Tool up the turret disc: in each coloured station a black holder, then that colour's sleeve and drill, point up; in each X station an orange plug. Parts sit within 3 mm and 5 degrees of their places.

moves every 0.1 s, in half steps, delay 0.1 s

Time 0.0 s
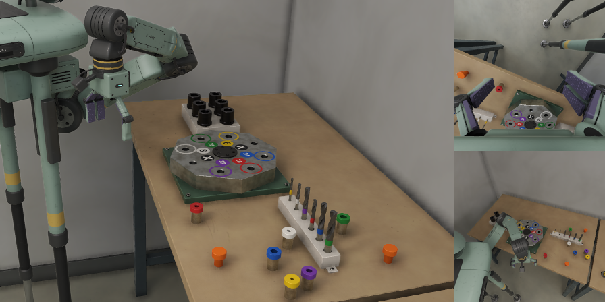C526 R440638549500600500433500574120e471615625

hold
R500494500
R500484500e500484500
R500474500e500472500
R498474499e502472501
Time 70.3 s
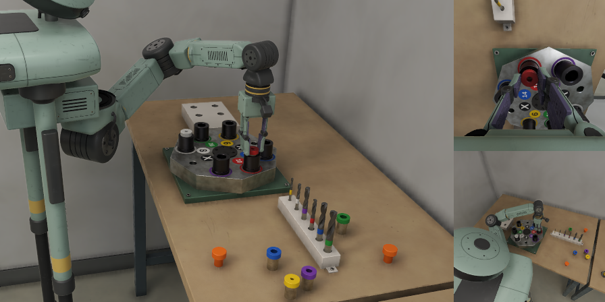C526 R525664591500600500404500470031e459625649

hold
R500502500500500500510
R500502500500500500509
hold
hold
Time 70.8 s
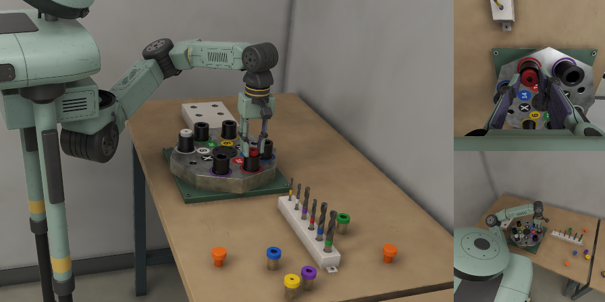C526 R526664591500600500404500470036e459626649

R500490500500500500505
R500476500
R504468482500506500510
R510470455500516500500
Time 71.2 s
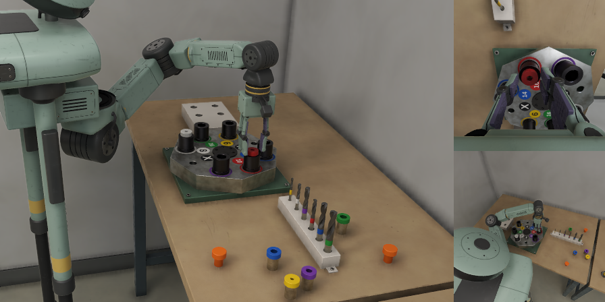C526 R526662591500600500405500470044e459625649

R520482424500524500500
R527494401500530500500
R528506390500534500500
R532514382500538500500
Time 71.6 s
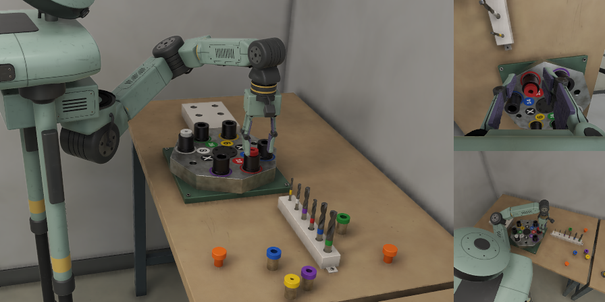C526 R529658578500600500401500485050e470621641

R531520384500538500500
R530522388498536499500
R530522388498536499500
R530522388498536499500
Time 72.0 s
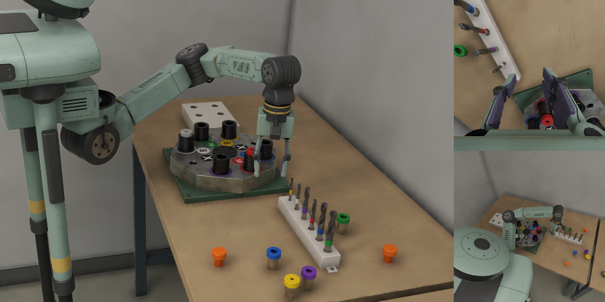C526 R535662553499600500401499512050e487622626

R531522384498536499500
R531522384498536499500
R531522384500536497500
R531520387500536497500
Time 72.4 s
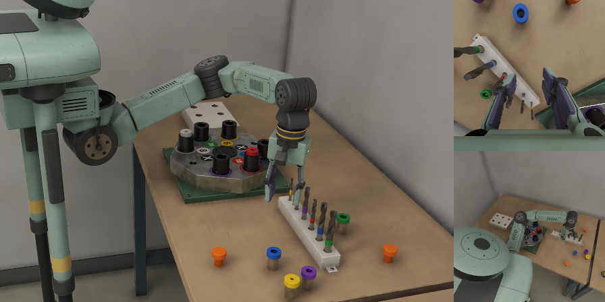C526 R543666527499600500408499540050e502625602

R529520386498536499500
R530522388500536500500
R528524394498534499500
R526528403498532499500
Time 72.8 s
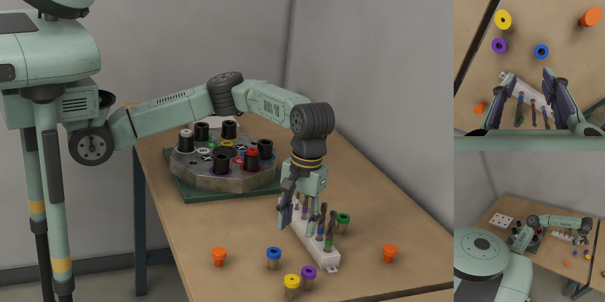C526 R548670506499600500420499560050e508627585

R522530423498524499500
R516528451500516497500
R510522475500510497500
hold
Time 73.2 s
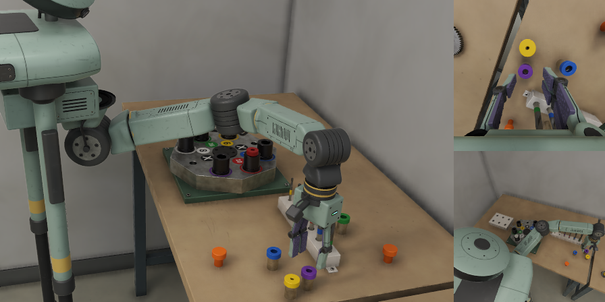C526 R552676490499600500432499573050e510631568

hold
hold
R500500500
R500508500
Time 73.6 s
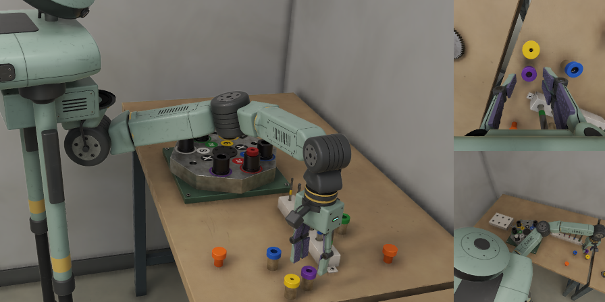C526 R553677489500600500433500575050e510632567

R498522499
R498528499500500500460
R501522498500500500460
R501510498500500500460
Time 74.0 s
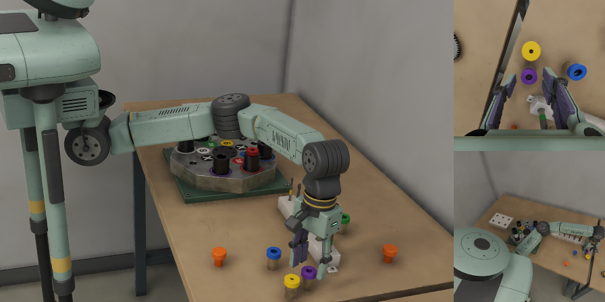C526 R552681489500600500433500575049e510633567

R500504500500500500460
R500500500500500500464
hold
hold
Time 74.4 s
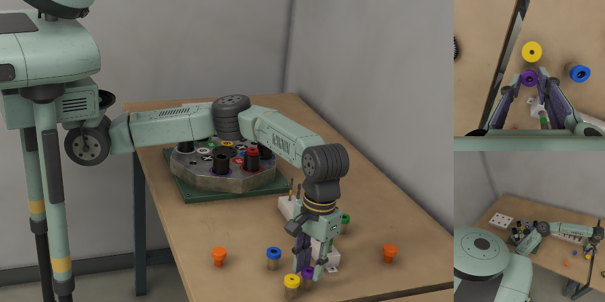C526 R553682488500600500433500575031e511634567

hold
hold
hold
R495474509500496500500
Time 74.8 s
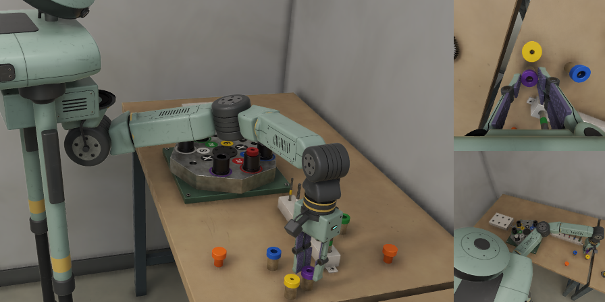C526 R553682488500600500433500575031e511634567

R490446523500492500500
R479430542500486500500
R470436560500480500500
R461450581500472500500
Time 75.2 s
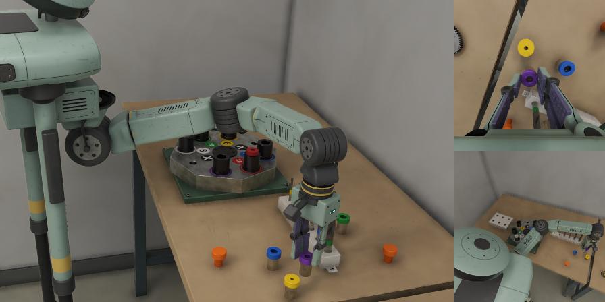C526 R550673493500600500429500571031e509629572

R451464597499468502500
R448470604500466503500
R447472609500464503500
R448472607502464501500
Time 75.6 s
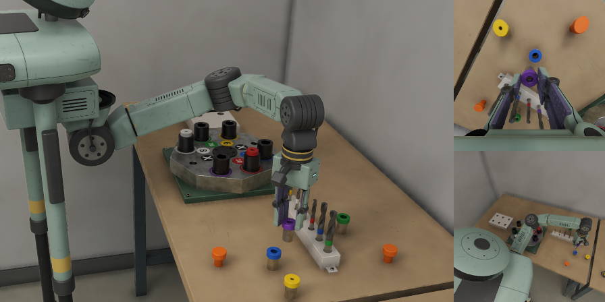C526 R541665511501600499416501554031e505624593

R448472607502462501500
R447472606500464503500
R448472604500464503500
R447474606500464503500
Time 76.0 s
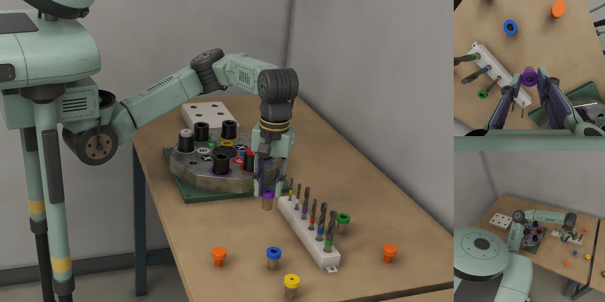C526 R531659533501600500405501531031e494619614

R448474604500464503500
R448476607502464501500
R448480607502464501500
R448484607502464501500
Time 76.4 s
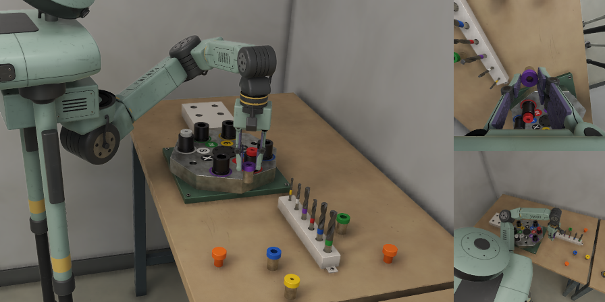C526 R519654557501600500400501503031e474617636

R448488607499464502500
R453494595499468502500
R458502582502472501500
R471508559502480501500
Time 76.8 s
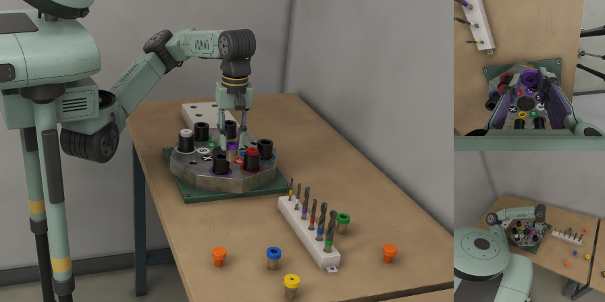C526 R509652576501600499402501481031e459619646

R483510538502488501500
R494508518
R496504505500498500500
hold
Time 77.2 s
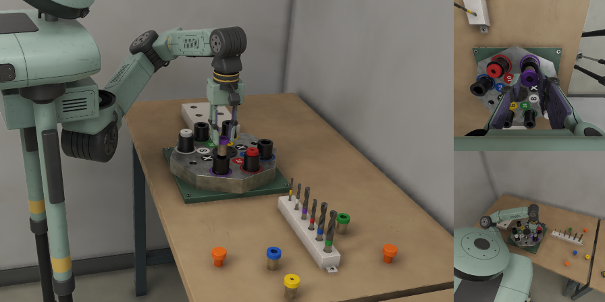C526 R505654585500600500404500471031e450621651

hold
R500502500
R498506499
R498512499
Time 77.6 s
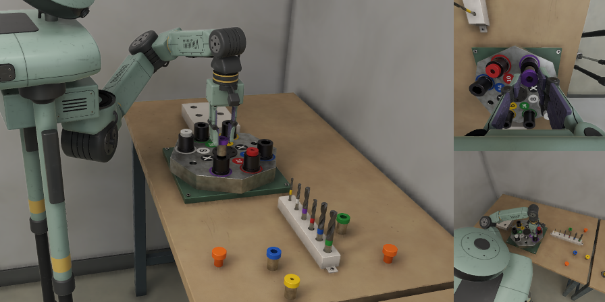C526 R505654585500600500404500471031e450621651

R500516500
R500524500
R498532499
R500536500
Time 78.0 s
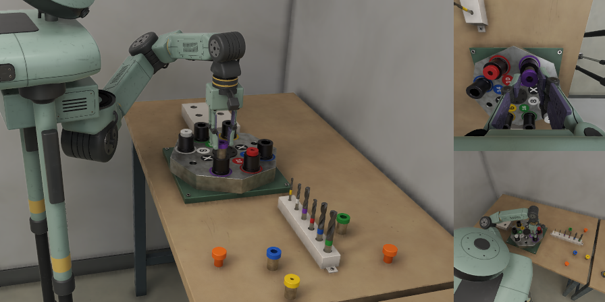C526 R505659585501600500404501471031e450624652

R500532500
R500522500
hold
hold
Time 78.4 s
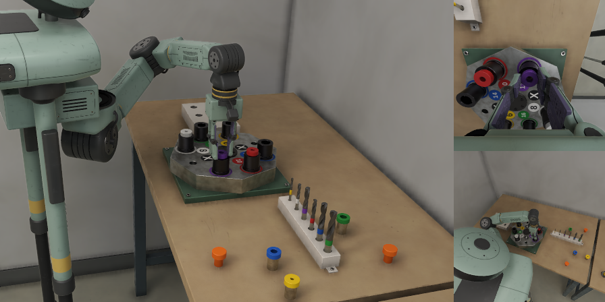C526 R505664585500600500404500471031e450626653

R500498500
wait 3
R500500500500500500510
R500500500500500500509
hold
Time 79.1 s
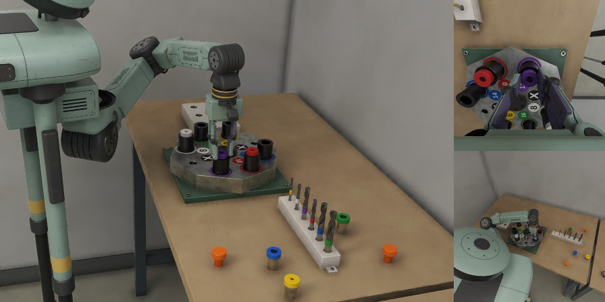C526 R505664585500600500404500471033e450626653

hold
R500496500500500500505
R500484500
R502474494
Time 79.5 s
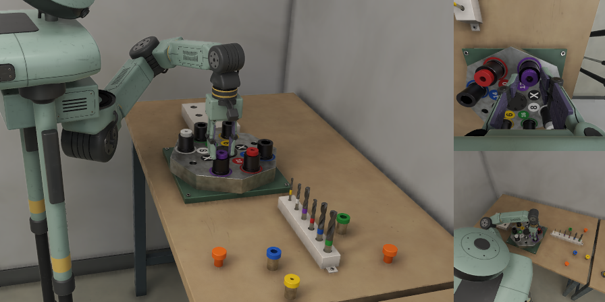C526 R505663585500600500404500471041e450626653

R509472476
R517478452500500500505
R527486427
R534498412
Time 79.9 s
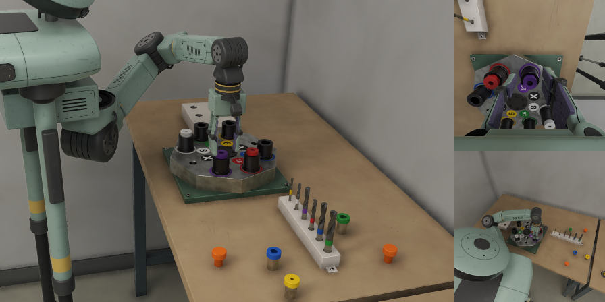C526 R508658576500600500404500471050e458620647

R537508402
R539514396
R540520394e596506430
R540526394e598522427
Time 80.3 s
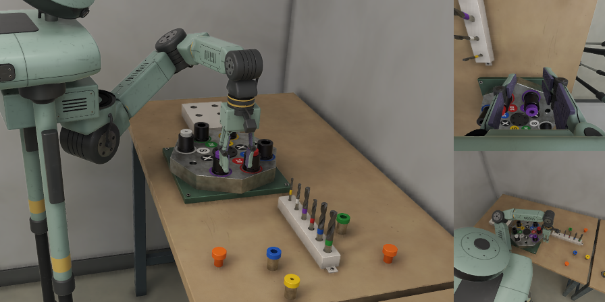C526 R516660555500600501404500471050e476616634

R540532394e588518421
R540532394
R540534394
R542534393
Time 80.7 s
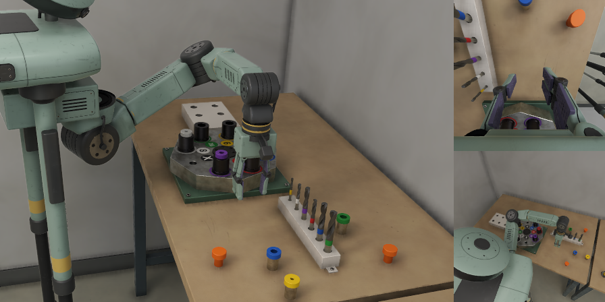C526 R523666536500600500404500471050e489618621

R540534394
R539532399
R536532406
R530528424
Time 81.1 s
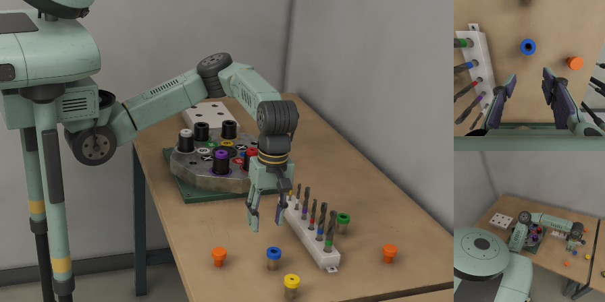C526 R533674512500600500404500471050e502620596

R520524449
R514518470
hold
R502502497
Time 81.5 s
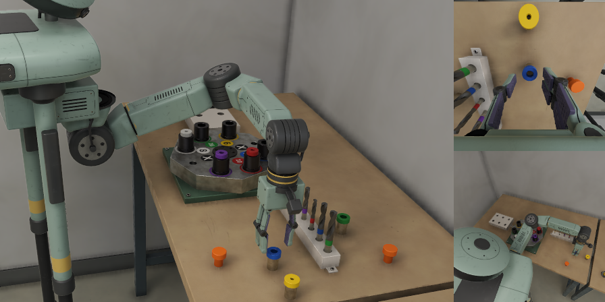C526 R536677504500600500404500471050e505622589

R500500500
hold
R500506500
R498520499
R498528499500500500460
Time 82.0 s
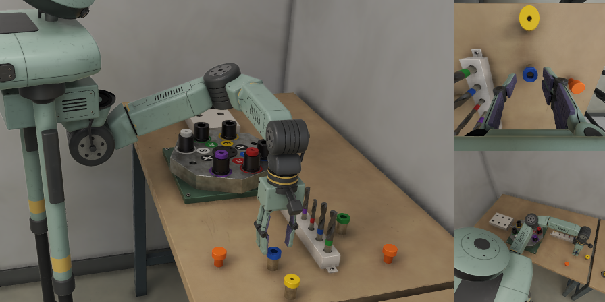C526 R536678504500600500404500471050e505623589

R500522500500500500460
R500512500500500500460
R500504500500500500460
R500502500500500500460
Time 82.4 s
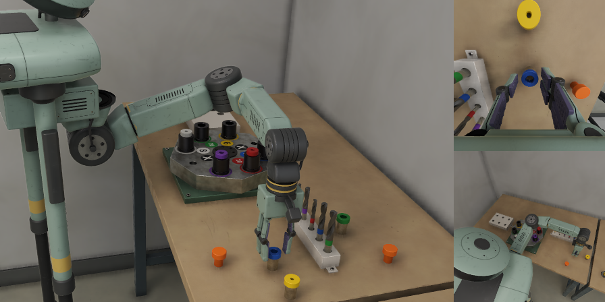C526 R535682504500600500404500471036e506624590

R500500500
hold
hold
hold
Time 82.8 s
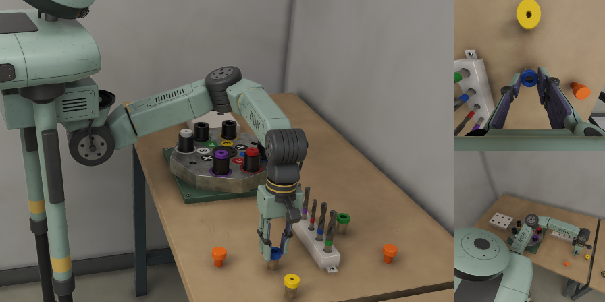C526 R535682504500600500404500471031e506624590

R500474510
R500448523
R501432547
R499438568
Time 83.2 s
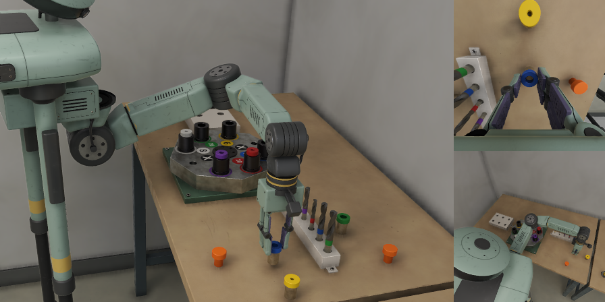C526 R535677506501600500404500471031e505622591

R501448592
R500458607
R501466615
R501468618
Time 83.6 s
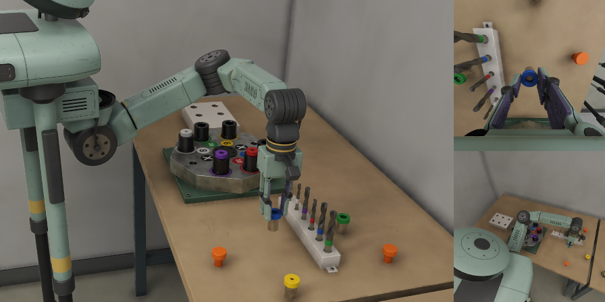C526 R535665526501600499404501471031e496617610

R501468618
R501466618
R502466616
R501468615
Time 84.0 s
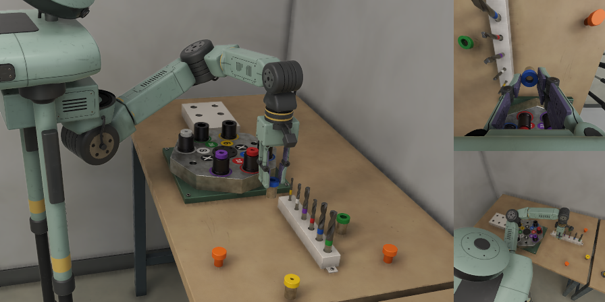C526 R535659551501600499404501471031e484617626

R500468612
R501468615
R501468618
R502472616
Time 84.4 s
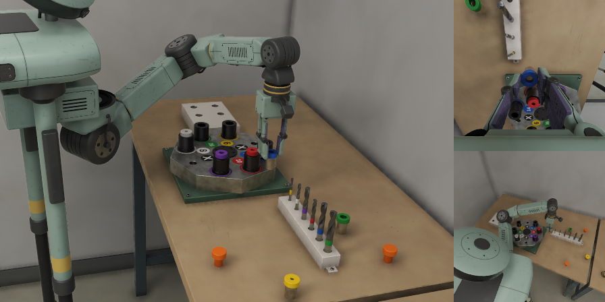C526 R535652574501600499404500471031e473618637

R501482615
R500494612502500501500
R501508605
R502518588e456500524
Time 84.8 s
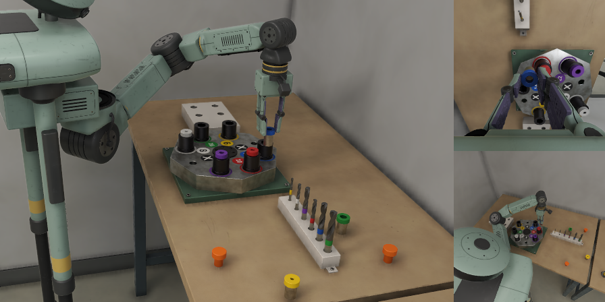C526 R535649595500600500404500471031e465620643

R502524562e464496517
R500520538e476500511
R501514518
hold
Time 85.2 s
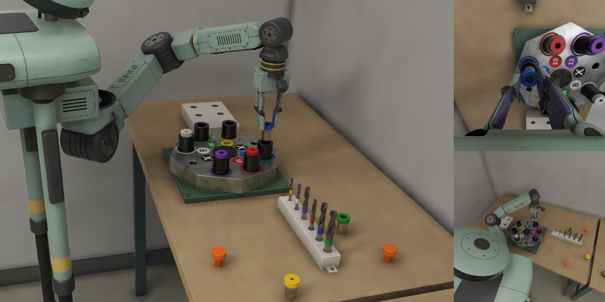C526 R535653610500600500404500471031e459621647

hold
hold
R498504499
R498508499
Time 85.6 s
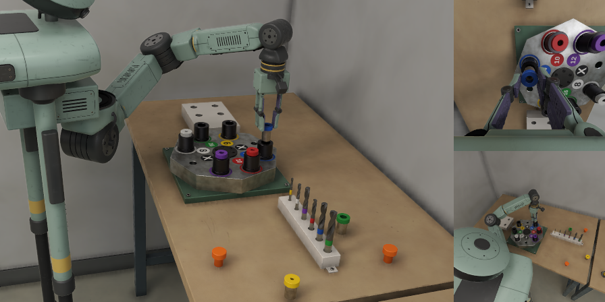C526 R536654610500600500404500471031e458621648

R498512499
R500516500
R500524500
R500532500
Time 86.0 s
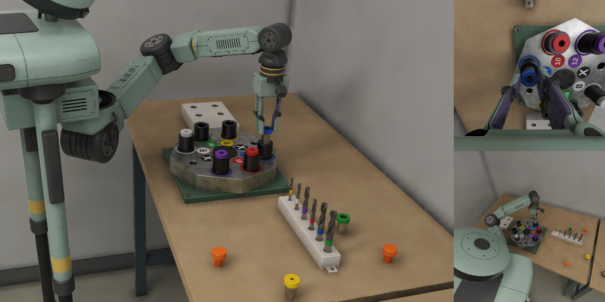C526 R535658610500600500404500471031e458623649

R500534500
R500532500
R500520500
R500508500
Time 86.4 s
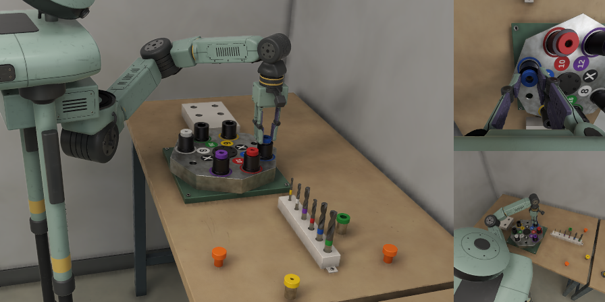C526 R535664610500600500404500471031e458626650

hold
hold
R500502500500500500510
hold
hold
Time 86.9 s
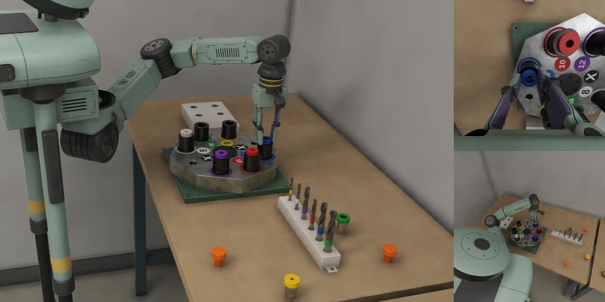C526 R535664610500600500404500471032e458626650

hold
R500490500500500500504
R500476500
R510468485500500500506
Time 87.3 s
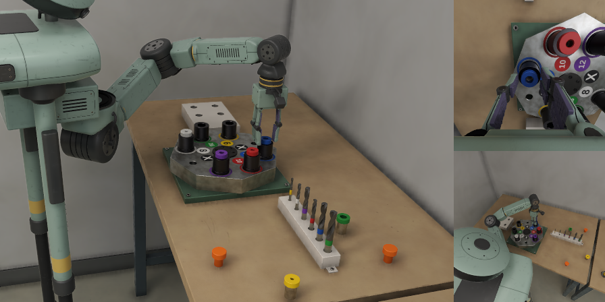C526 R535664610500600500404500471044e457626650

R527470460
R544482435
R557492415
R563504404
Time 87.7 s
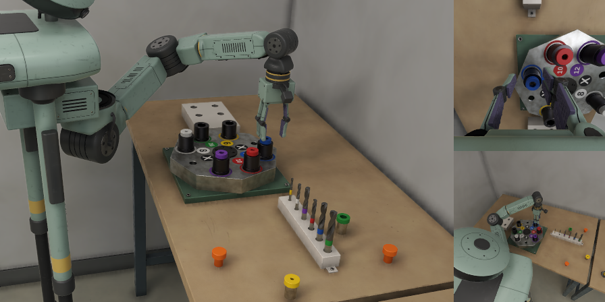C526 R540658603500600500404500471050e464622645

R564512400
R564518400
R564522403
R565524401
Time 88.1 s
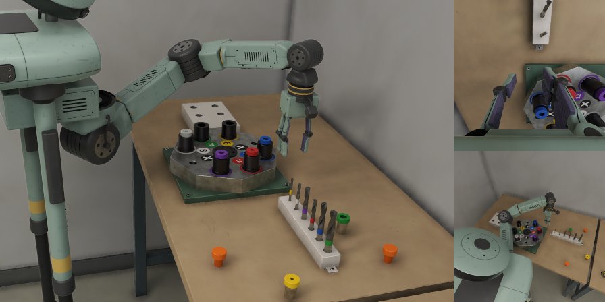C526 R553660583499600500404499470050e481621632

R564524403
R565524398
R564526400
R560532408
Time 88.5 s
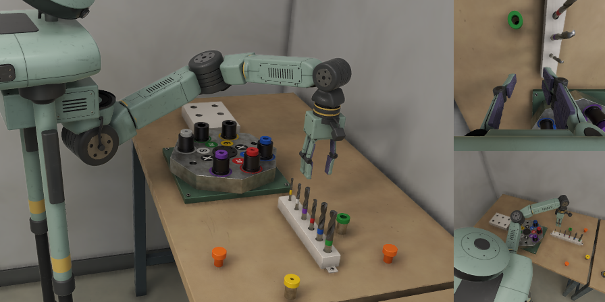C526 R568665560499600500404499471050e499624609

R555542418
R544548435
R531548458
R517536478
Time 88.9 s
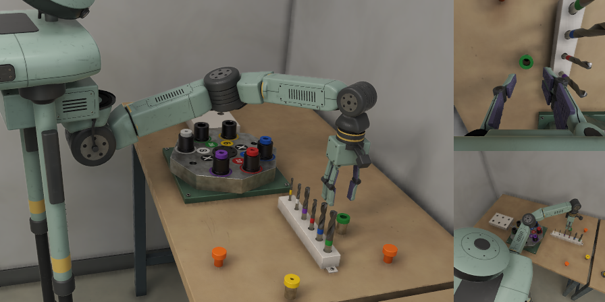C526 R579674544499600500404499471050e506629594

R506518492
hold
hold
hold
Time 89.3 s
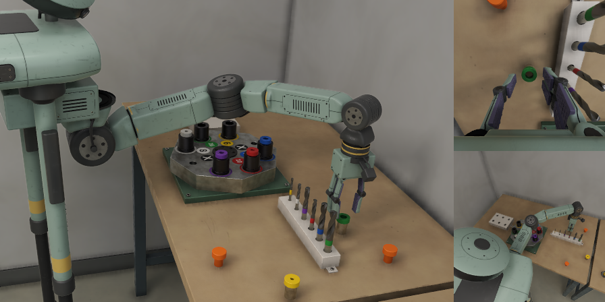C526 R580677542500600500404500471050e507631593

R502514501
R500528500500500500460
R500528500500500500460
R500516500500500500460
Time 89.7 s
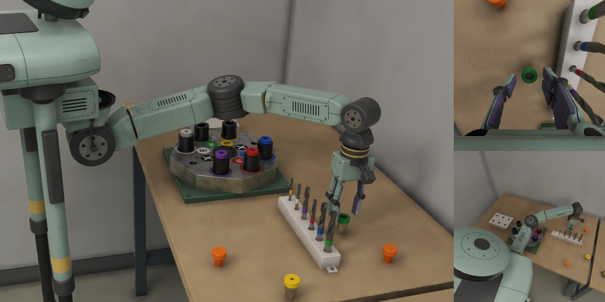C526 R580680542500600500404500471050e507632594

R500506500
hold
R500500500500500500460
R500500500500500500460
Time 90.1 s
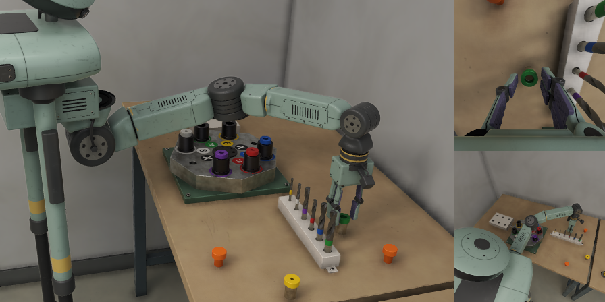C526 R580682542500600500404500471036e507633595

hold
hold
R495472506
R486444514
